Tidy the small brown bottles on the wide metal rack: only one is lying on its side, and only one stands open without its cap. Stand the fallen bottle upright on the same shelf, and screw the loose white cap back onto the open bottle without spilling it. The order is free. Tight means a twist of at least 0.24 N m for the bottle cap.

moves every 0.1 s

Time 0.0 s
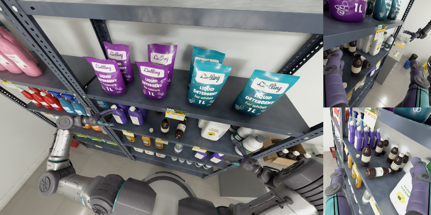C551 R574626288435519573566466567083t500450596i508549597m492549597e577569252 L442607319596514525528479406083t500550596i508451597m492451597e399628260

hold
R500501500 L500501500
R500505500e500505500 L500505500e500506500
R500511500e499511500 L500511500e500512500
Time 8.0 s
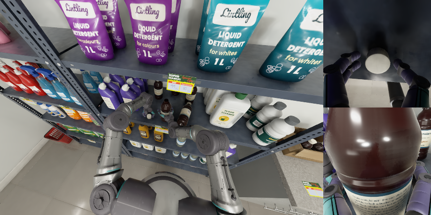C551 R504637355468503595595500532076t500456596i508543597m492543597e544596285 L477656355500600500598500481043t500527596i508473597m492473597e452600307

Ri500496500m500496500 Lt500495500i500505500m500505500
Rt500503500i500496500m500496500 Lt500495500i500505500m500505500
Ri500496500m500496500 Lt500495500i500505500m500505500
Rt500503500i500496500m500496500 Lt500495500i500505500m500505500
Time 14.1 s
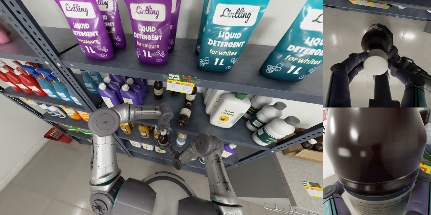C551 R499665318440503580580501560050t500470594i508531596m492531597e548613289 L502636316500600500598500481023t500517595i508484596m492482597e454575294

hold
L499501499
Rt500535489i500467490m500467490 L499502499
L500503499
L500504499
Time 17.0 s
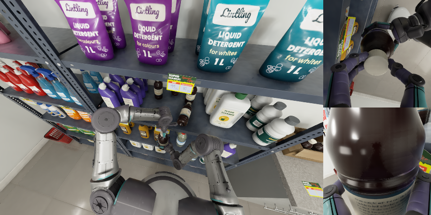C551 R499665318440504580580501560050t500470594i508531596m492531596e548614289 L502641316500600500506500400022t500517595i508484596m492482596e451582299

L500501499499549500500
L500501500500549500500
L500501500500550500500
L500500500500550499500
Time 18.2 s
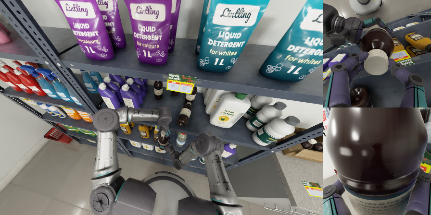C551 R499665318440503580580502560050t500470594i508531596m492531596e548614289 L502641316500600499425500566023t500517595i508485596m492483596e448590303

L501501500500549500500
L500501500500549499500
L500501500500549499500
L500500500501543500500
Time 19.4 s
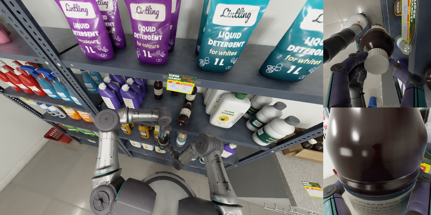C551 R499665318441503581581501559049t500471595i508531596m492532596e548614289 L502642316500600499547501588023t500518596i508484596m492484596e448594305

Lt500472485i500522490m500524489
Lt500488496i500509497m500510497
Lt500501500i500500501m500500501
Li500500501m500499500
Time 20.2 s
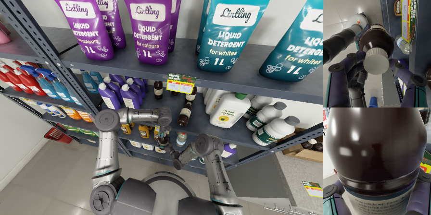C551 R499665318440503580580501560049t500471595i508531596m492531596e548614289 L502642316500600499548501588028t500520596i508481597m492481596e448594305

Lt500509500i500490499m500489500
Li500491500
Lt500504500i500495500m500495500
hold
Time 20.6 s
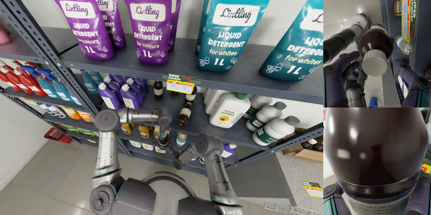C551 R499665318440503580580501560049t500471595i508531596m492531596e548614289 L502642316500600499548501588046t500528596i508472596m492471596e448594305

hold
L500497500
L500495500
L499491499
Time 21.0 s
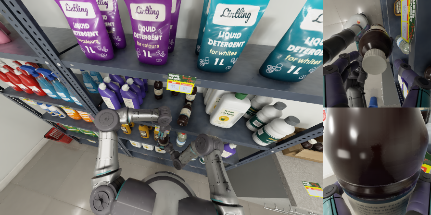C551 R499665318440503580580501560049t500471595i508531596m492531596e548614289 L502641316500600499548501588046t500529596i508472596m492472596e448593304

R500498499 L498487499501500499500
R500497499 L494485501501499496500
R500495500 L488484502501497494500
R500489501500501499500 L480486503502496491500
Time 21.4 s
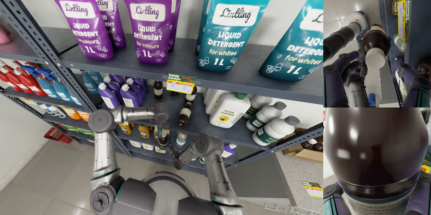C551 R499664318440503580580501560049t500471595i508531596m492531596e548613289 L499635316505600501546497589046t500529596i508472596m492472596e443591303

R500482502500502499500 L473488504503494487500e459508489
R500473503500503500500 L467492505503493484500
R500464504500504500500 L462496506503492482500
R501457506500504500500 L460498506504491481500
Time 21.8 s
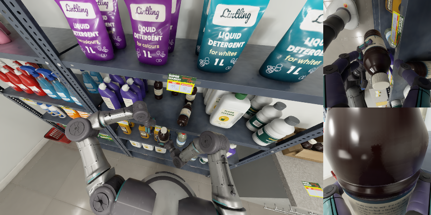C551 R499656319443504582582500557049t500471595i508531596m492531596e550603287 L487632318524597506536485592046t500529596i508472596m492472596e422597295

R501454508500505500500 L459498506504491480500
R502458513500505500500 L461498506504491481500
R503465520500506500500 L463499506504491482500
R504475528500506500500 L469499506503493485500
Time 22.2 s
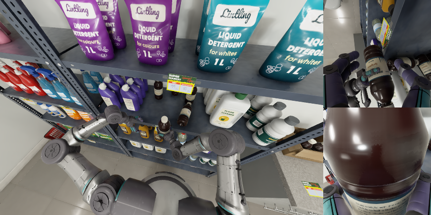C551 R500635326451504587587500549049t500471595i508531596m492531596e553589282 L468631322553583519514470594046t500529596i508472596m492472596e405608278

R504484534500506499500 L476499505502495488500
R506492539500507499500 L484499503501496492500
R506497542501507500500 L490500501501497495500
R505502540501507500500e489514507 L495500500
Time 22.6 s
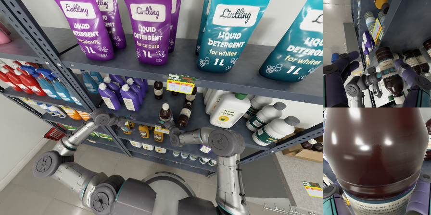C551 R502631341459504591591499541049t500471595i508530596m492531596e551590283 L461630324562575524504466594046t500529596i508472596m492472596e401613270

R505505535500506500500e488515507
R504507526500504500500 L500499500
R503508518500503499500
R502509510
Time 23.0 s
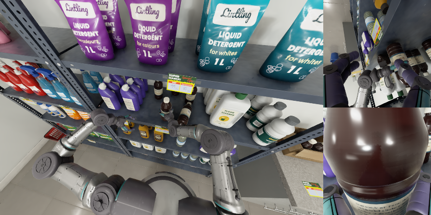C551 R504633355466503594594499534049t500471595i508530596m492531596e547596285 L460630324563574525503466594046t500529596i508472596m492472596e400613270

R500508503
R500505500
hold
R500500500
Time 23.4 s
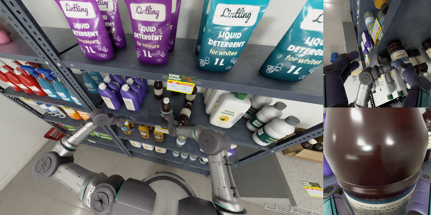C551 R504637357466503594594499534049t500471595i508530596m492531596e547598286 L460630324563574525503466594046t500529596i508472596m492472596e400613270

hold
hold
hold
hold
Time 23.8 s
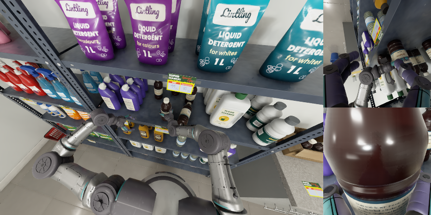C551 R504637357467503594594499534049t500471595i508530596m492531596e547599286 L460630324563574525503466594046t500529596i508472596m492472596e400613270

R501499498
hold
R500499499
hold
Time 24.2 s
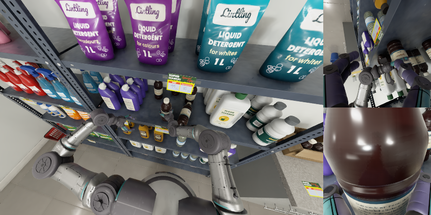C551 R504637357467503594594499534049t500471595i508530596m492531596e547598286 L460630324563574525503466594046t500529596i508472596m492472596e400613270

hold
R500500499t500528493i500473493m500473493
Rt500511499i500489499m500489499
Rt500499500i500500501m500500501
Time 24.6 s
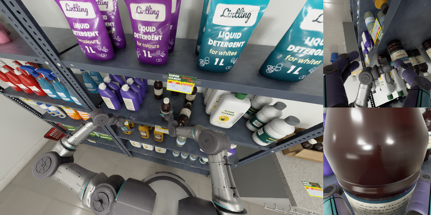C551 R504637357467503594594499534050t500470595i508531596m492531596e547598286 L460630324563574525503466594046t500529596i508472596m492472596e400613270

Ri500500501m500500501
Ri500500501m500500501
Rt500501500i500499500m500499500
Rt500499500i500501500m500501500
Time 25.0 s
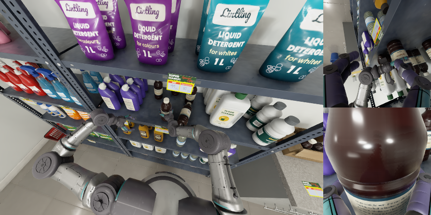C551 R504637357466503594594499534055t500467594i508534596m492534597e547598286 L460630324563574525503466594046t500529596i508472596m492472596e400613270

Rt500494501i500504500m500505500
Rt500490501i500508500m500509500
Rt500488501i500512500m500513500
Rt500489501i500515499m500515499
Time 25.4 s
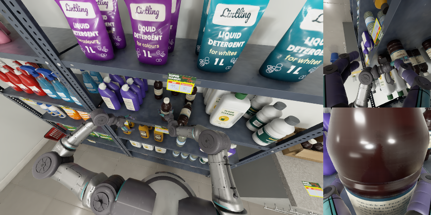C551 R504637357466503594594499534072t500459596i508541596m492542597e547598286 L460630324563574525503466594046t500529596i508472596m492472596e400613270

Rt500492501i500515498m500509500
Rt500495500i500511497m500503500
Ri500505498
Ri500501500m500497501
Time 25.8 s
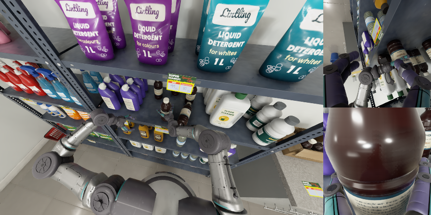C551 R504637357466503594594499534083t500450596i508557594m492552596e547598286 L460630324563574525503466594046t500529596i508472596m492472596e400613270

R501499497i500498501
R503499492i500496502m500498501
R505499485i500494503
R507499479i500495502m500499500
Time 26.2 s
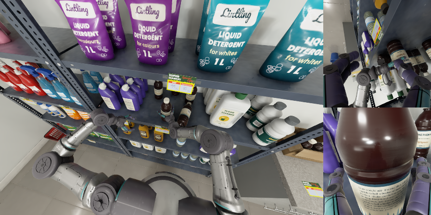C551 R505637353466503594594499534083t500450596i508554595m492550597e549596286 L460630324563574525503466594046t500529596i508472596m492472596e401613270

R511498472497500501500i500496502
R516496468492499501500i500497501
R521494475484500501500
R524493486476501502500
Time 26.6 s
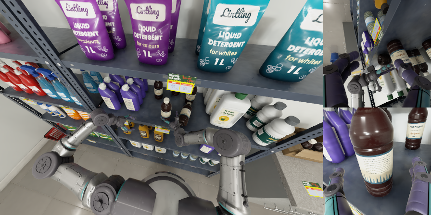C551 R512635341466515593594504533083t500450596i508549597m492549597e557587281 L460630324563574525503466594046t500529596i508472596m492472596e400613270

R524493495473502502500
R523494500473504502500
R521494503474507501500
R519495505475510500500
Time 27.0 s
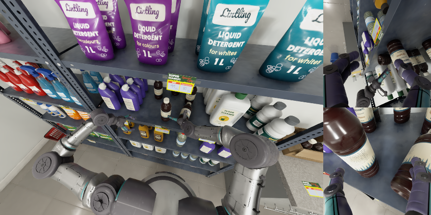C551 R522633340471551581596519522083t500450596i508549597m492549597e559575271 L460630324563574525503466594046t500529596i508472596m492472596e400613270

R517497506476512499500
R516498506477514498500
R513499506478516496500e441504498
R509499506480517495500e456514505
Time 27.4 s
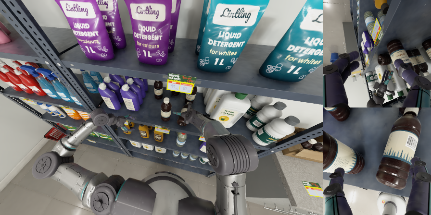C551 R529633343486574566598520498083t500450596i508549597m492549597e537571268 L460630324563574525503466594046t500529596i508472596m492472596e400613270

R508501505483518494500e479515510
R508502505486518494500e496514513
R507502504489516494500e501514513
R505502502492513495500e502513511
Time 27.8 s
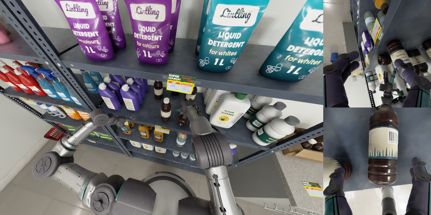C551 R533633345508588546595507469083t500450596i508549597m492549597e532578273 L460630324563574525503466594046t500529596i508472596m492472596e400613270

R503501501495509497500e501509508
R502500501497505498500
R501500500499503499500
hold
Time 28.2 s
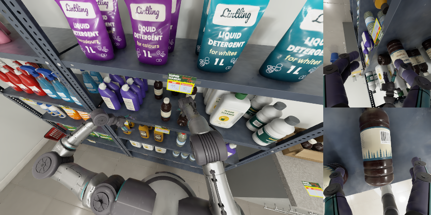C551 R534634346518591538591500458083t500450596i508549597m492549597e532581276 L460630324563574525503466594046t500529596i508472596m492472596e400613270

R500500500500500500500
hold
hold
R500504501
R501509504500499500500e507505506
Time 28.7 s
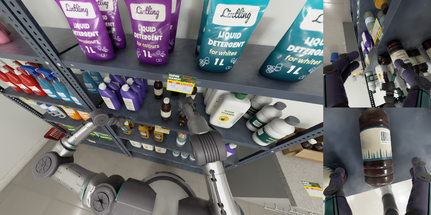C551 R534635346518591538590500457083t500450596i508549597m492549597e532581276 L460630324563574525503466594046t500529596i508472596m492472596e400613270

R503516507500498500500e511510510
R505523510500498500500e511516512
R505526511500498500500e511519513
R504525511e511521513
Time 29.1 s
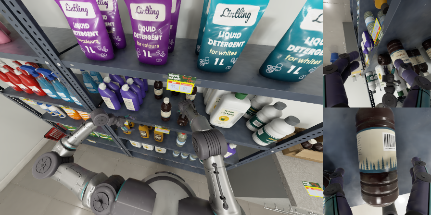C551 R536644350517591538592500460083t500450596i508549597m492549597e536588281 L460630324563574525503466594046t500529596i508472596m492472596e400613270

R504522509e509520511
R503518507e507517508
R502512505e504513505
R502507503
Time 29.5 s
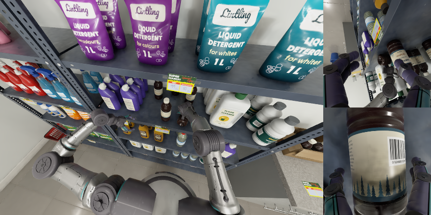C551 R537652353517591539592500460083t500450596i508549597m492549597e540595285 L460630324563574525503466594046t500529596i508472596m492472596e400613270

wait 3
Rt500504500i500497500m500496500
Rt500506500i500495500m500495500
Rm500495500
Rt500505500i500496500m500495500
Rt500504500i500496500m500495500
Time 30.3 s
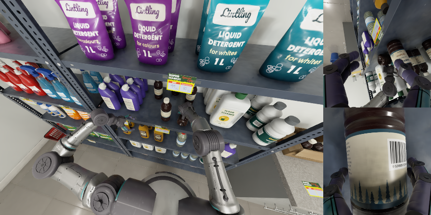C551 R538653354517591539592500460076t500456596i508544597m492543597e540596285 L460630324563574525503466594046t500529596i508472596m492472596e400613270

Ri500496500m500495500
Rt500503500i500496500m500496500
Ri500496500m500495500
Rt500503500i500496500m500495500
Rt500503500i500496500m500495500
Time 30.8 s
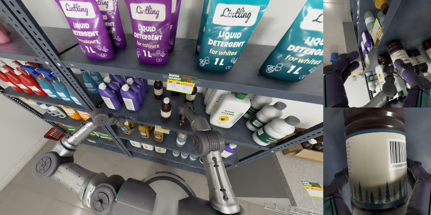C551 R538653354517591539592500460066t500460596i508539597m492537597e540596285 L460630324563574525503466594046t500529596i508472596m492472596e400613270

Rt500503500i500496500m500495500
Rt500503500i500496500m500495500
Rt500506500i500496500m500495500
Rt500522499i500483500m500483499
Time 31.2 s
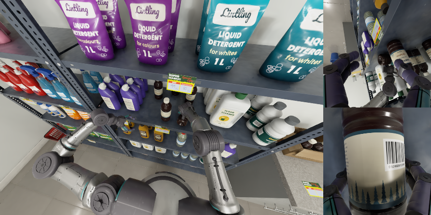C551 R538653354517591539592500460061t500462596i508536597m492534597e540596285 L460630324563574525503466594046t500529596i508472596m492472596e400613270

Rt500537492i500471496m500471495
Rt500540488i500467494m500467493
Rt500540486i500466492m500466491
hold
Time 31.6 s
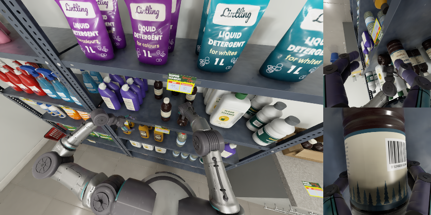C551 R538653354517591539592500460057t500466596i508535597m492533597e540596285 L460630324563574525503466594046t500529596i508472596m492472596e400613270

R500497499501499501500t500538487i500465492
R500495499502499501500m500465491
R500491498504499501500
R500487497507498502500
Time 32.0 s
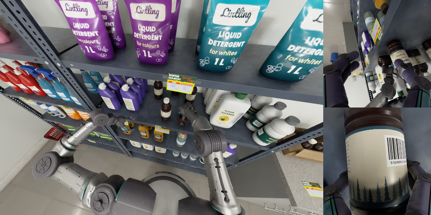C551 R538651353514589543592503462057t500466596i508535597m492533597e540594284 L460630324563574525503466594046t500529596i508472596m492472596e400613270

R499483496511497504500
R499480495514495505500
R499480495518493505500
R499483495521493505500
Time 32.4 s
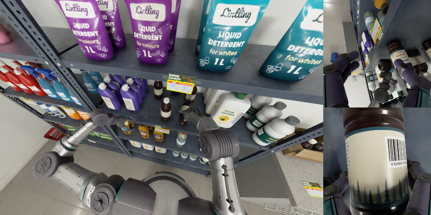C551 R537643352504577564594518473057t500466596i508535597m492533597e541582278 L460630324563574525503466594046t500529596i508472596m492472596e400613270

R498486496522492504500
R498487496524492502500
R498488496525492500500e479498494
R498489496526493498500e489502499
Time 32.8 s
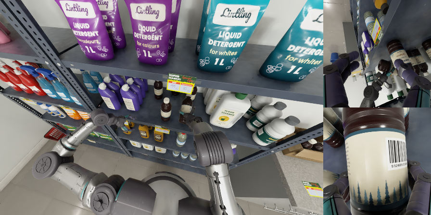C551 R536638351493549587596527493057t500466596i508535597m492534597e534578274 L460630324563574525503466594046t500529596i508472596m492472596e401613270

R498491497526495496500e496506504
R499493497526496494500e500510507
R499495496527497493500e503514511
R498497495527498493500e508518514
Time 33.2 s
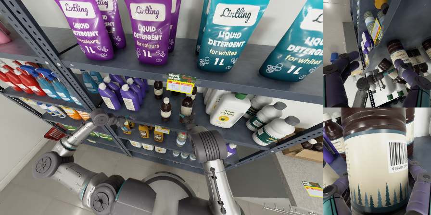C551 R536635350490512599598517507057t500467596i508535597m492534597e533582277 L460630324563574525503466594046t500529596i508472596m492472596e400613270

R498499495526499494500e513522516
R499500496526499494500e516527517
R500502496524499495500e516529516
R499504496520499496500e514528513
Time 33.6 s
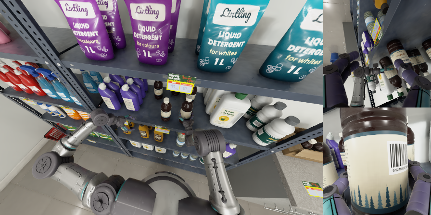C551 R535636348489476596599505513056t500467595i508535597m492534597e539594284 L460630324563574525503466594046t500529596i508472596m492472596e400613270

R499504497515499497500e511523509
R500504498511499498500e508519506
R500503499506499498500e506513504
R500502499
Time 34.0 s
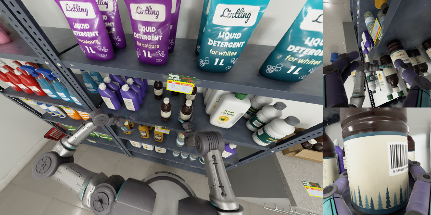C551 R535638347487463592599500514056t500467595i508535597m492534597e543602287 L460630324563574525503466594046t500529596i508472596m492472596e400613270

R500501499501500500500
Re504501500
hold
hold
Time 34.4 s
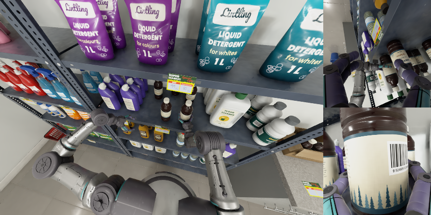C551 R535638347487462592599500514056t500467595i508535597m492534597e544603287 L460630324563574525503466594046t500529596i508472596m492472596e400613270

hold
R499500500
R499502500
R500504499e506504501
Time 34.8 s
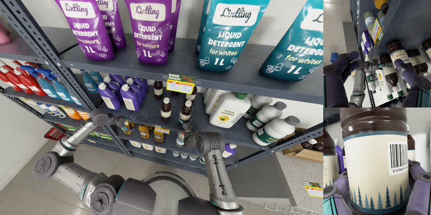C551 R535639347487462592599500514056t500467595i508535597m492534597e544604287 L460630324563574525503466594046t500529596i508472596m492472596e400613270

R500504499e508504501
R501503500e507505501
R500503500e507506501
R500503499e504505501
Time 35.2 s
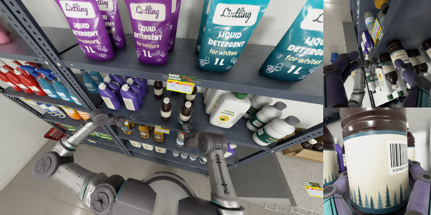C551 R535641347487462592599500514056t500467595i508535597m492534597e548606288 L460630324563574525503466594046t500529596i508472596m492472596e400613270

R500503499e504505501
R500499500
hold
hold
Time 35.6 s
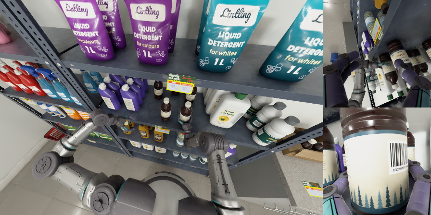C551 R535641347487462592599500514056t500467595i508535597m492533597e549606288 L460630324563574525503466594046t500529596i508472596m492472596e400613270

R500499499
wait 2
Rt500537489i500466493m500467492
R500500499t500519498i500483499m500483498
Rt500499500i500500501m500500501
Ri500501500m500501500
hold
Rt500501500m500499500
Rt500499500i500501500m500501500
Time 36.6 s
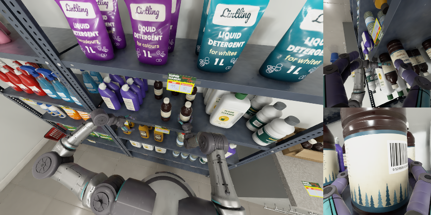C551 R535642347487462592599500514062t500464595i508538597m492536597e549606288 L460630324563574525503466594046t500529596i508472596m492472596e400613270

Rt500495500i500504500m500504500
Rt500489500i500509500m500509500
Rt500488500i500510500m500511500
Rt500490501m500510500
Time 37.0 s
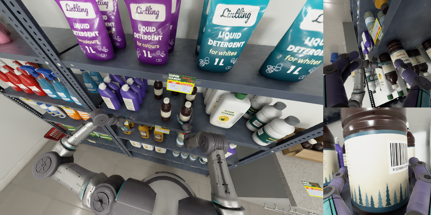C551 R535642347487462592599500514078t500455595i508546597m492544597e549606288 L460630324563574525503466594046t500529596i508472596m492472596e400613270

Rm500505500
hold
hold
hold
R500499498499500500500
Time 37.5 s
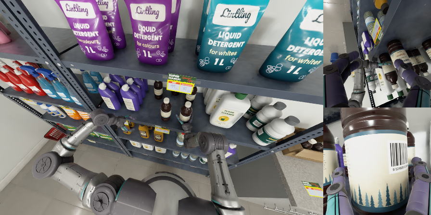C551 R535642347487462592599500514083t500450596i508549597m492549597e549606288 L460630324563574525503466594046t500529596i508472596m492472596e400613270

R501499495498499500500
R502498489497498499500
R503497482496497498500e499485497
R504497476493495496500
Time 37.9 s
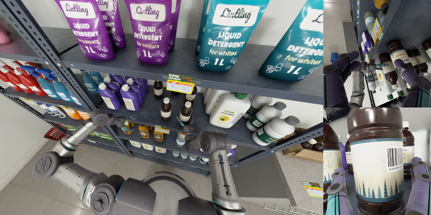C551 R535641344485466593599500516083t500450596i508549597m492549597e549602287 L460630324563574525503466594046t500529596i508472596m492472596e400613270

R504496472489493495500
R505495470486490493500
R505495470483488492500
R505495472479486491500
